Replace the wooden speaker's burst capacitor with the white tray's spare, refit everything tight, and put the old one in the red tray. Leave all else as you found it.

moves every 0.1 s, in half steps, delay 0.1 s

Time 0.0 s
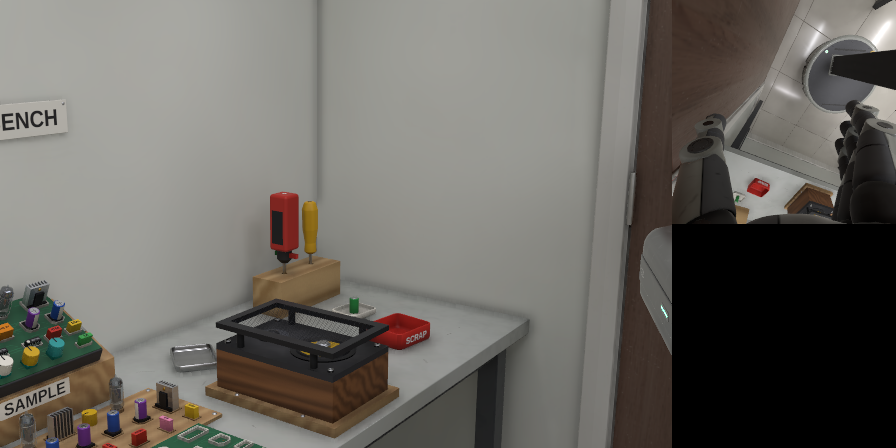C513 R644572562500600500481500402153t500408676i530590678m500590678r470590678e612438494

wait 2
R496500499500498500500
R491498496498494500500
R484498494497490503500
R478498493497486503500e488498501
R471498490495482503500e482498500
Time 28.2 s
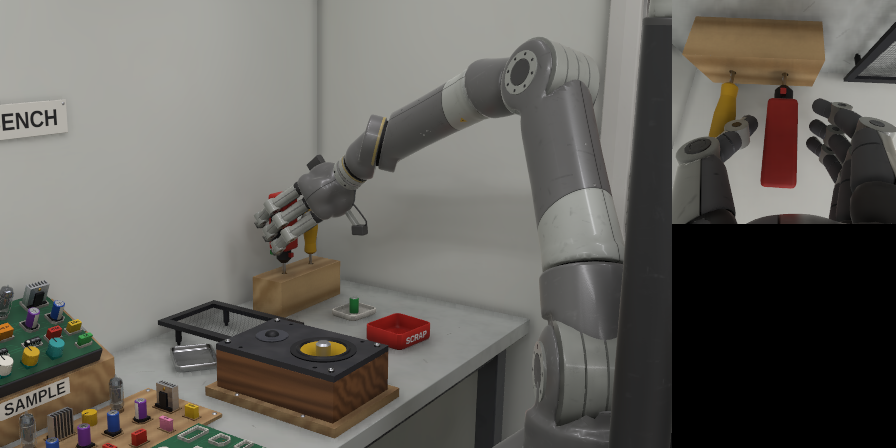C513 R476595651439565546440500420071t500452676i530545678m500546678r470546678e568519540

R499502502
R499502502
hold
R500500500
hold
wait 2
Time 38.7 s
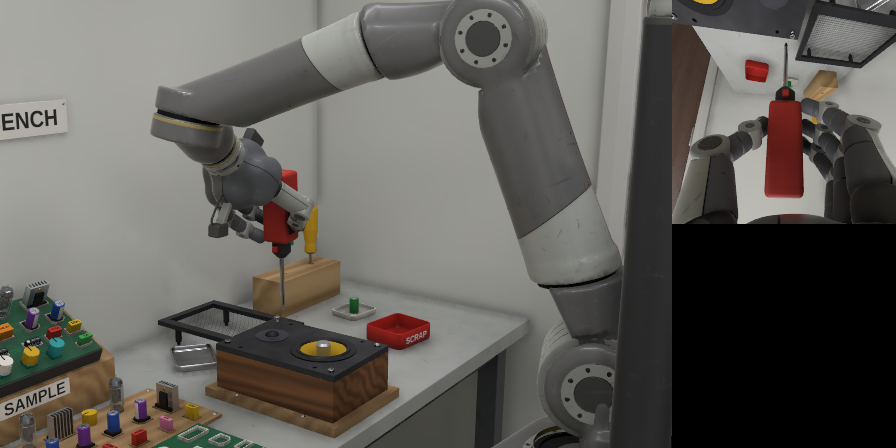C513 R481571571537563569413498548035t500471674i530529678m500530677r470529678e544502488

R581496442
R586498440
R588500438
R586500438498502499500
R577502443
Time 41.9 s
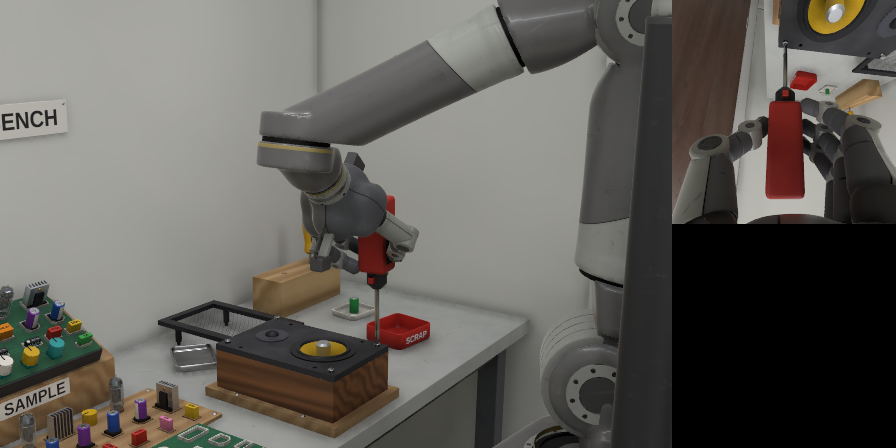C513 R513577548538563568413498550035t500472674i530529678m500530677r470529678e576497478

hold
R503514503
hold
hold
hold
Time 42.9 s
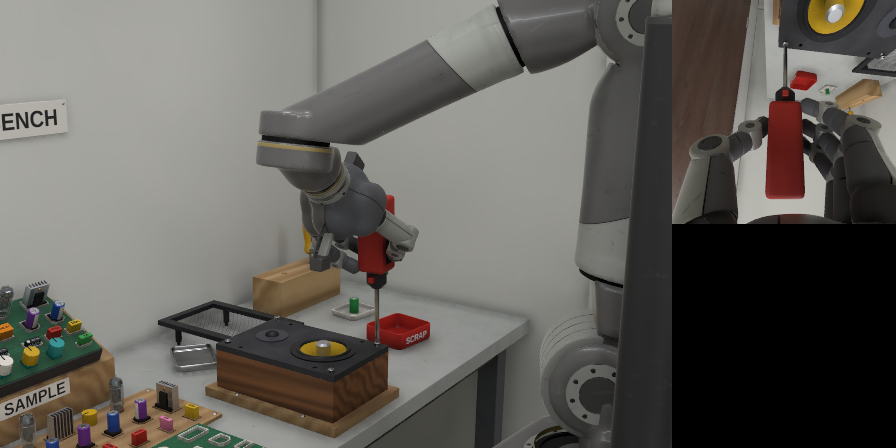C513 R513576548538563568413498550035t500472674i530529678m500530677r470529678e576497478

hold
hold
hold
hold
hold
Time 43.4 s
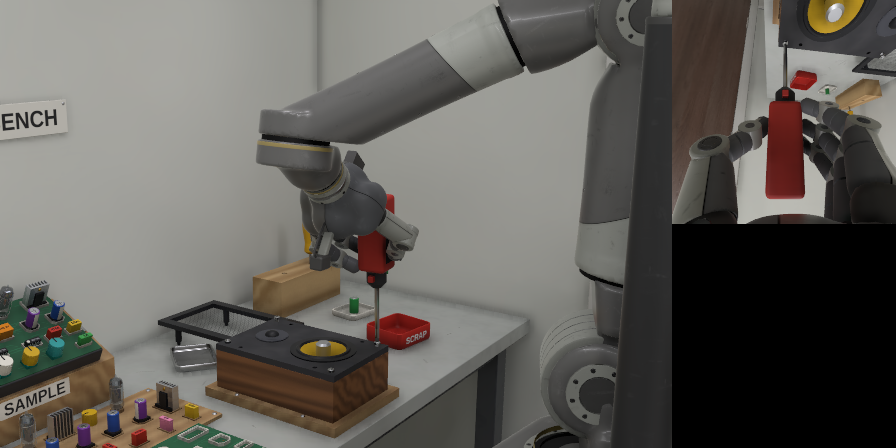C513 R513576548538563568413498550035t500472674i530529678m500530677r470529678e576497478

hold
hold
hold
R504516501
hold
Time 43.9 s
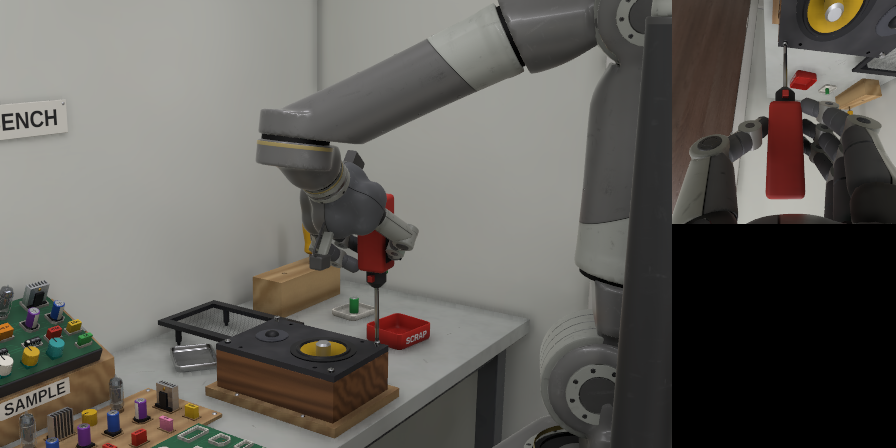C513 R513576548538563568413498550035t500472674i530529678m500530677r470529678e576497478

hold
hold
hold
hold
hold
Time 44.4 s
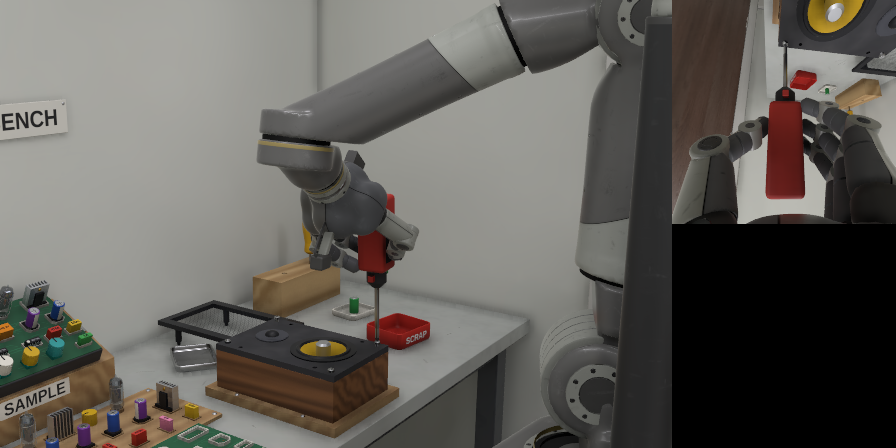C513 R513576548537563568413498550035t500472674i530529678m500530677r470529678e576497478

hold
hold
hold
hold
R503510503
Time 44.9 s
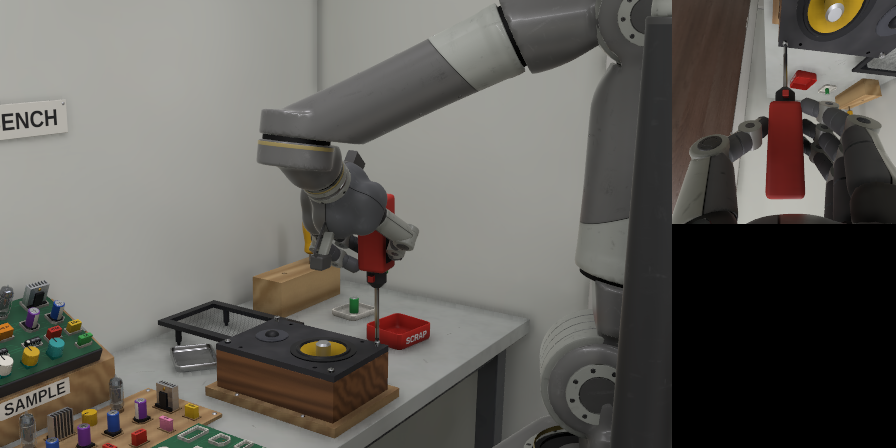C513 R513576548537563568413498550035t500472674i530529678m500530677r470529678e576497478

R503502503
R502496501
R502488500
R497476495
R490472486
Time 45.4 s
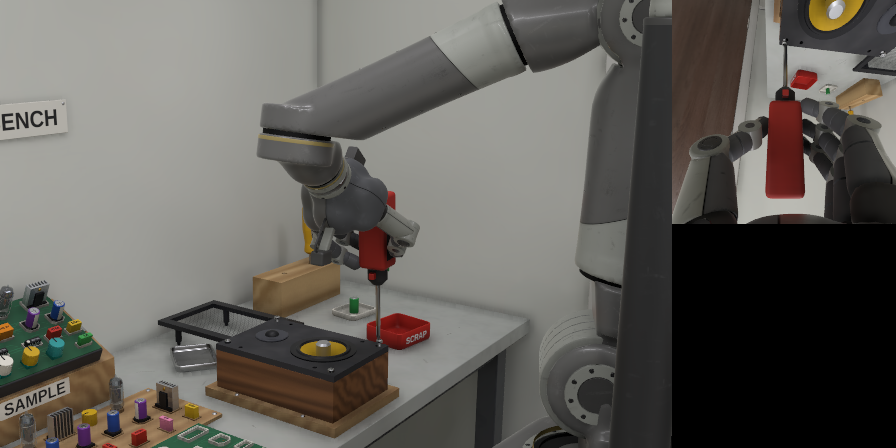C513 R513573548538564567413499550035t500472674i530529678m500530678r470529678e578497477

R475480465
R462492443500498500500
R452498429
R449500426500500502500
R453504431500500502500
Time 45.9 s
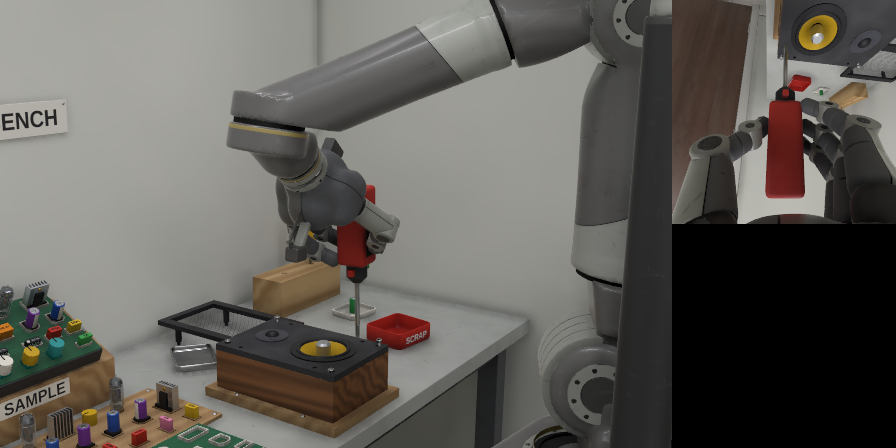C513 R503571532537564568413498549035t500472674i530529678m500530678r470529678e571497478

R461506441
R477508464
R490510486
R497508497
hold
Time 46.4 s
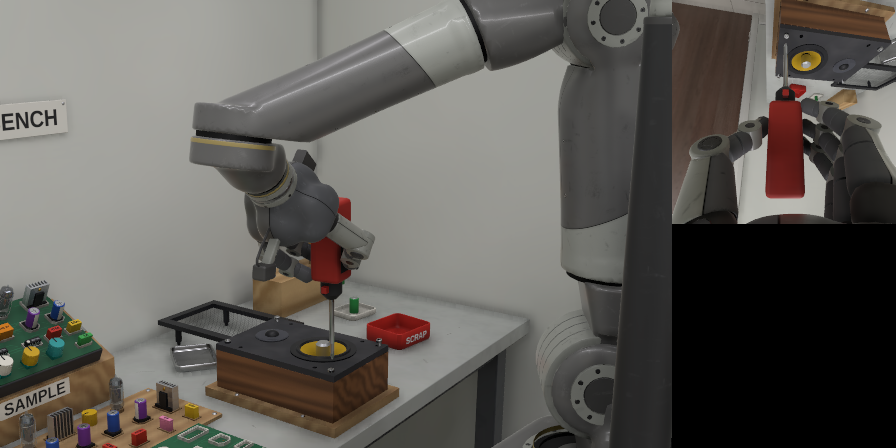C513 R497573524536564568413498549035t500472674i530529678m500530678r470529678e565497478

R500502500
hold
hold
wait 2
R500506502
R500512502
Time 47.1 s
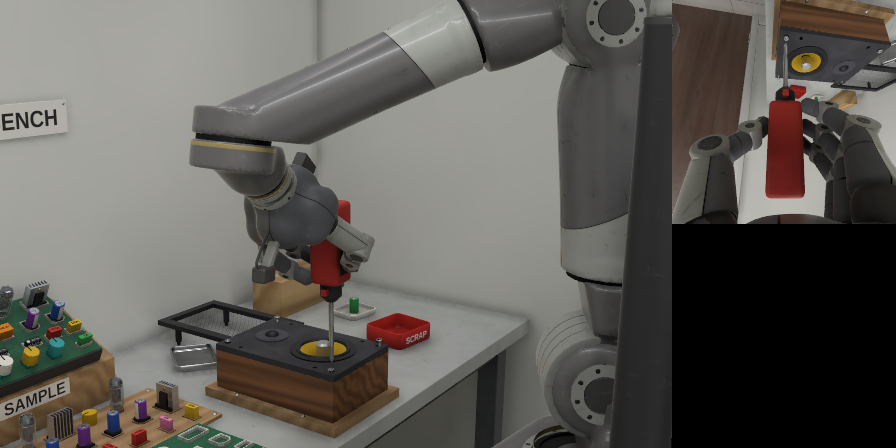C513 R497574524536564568413498549035t500472674i530529678m500530678r470529678e565497478

R500516502
R500516500
R500516500
R500514500
R500514500
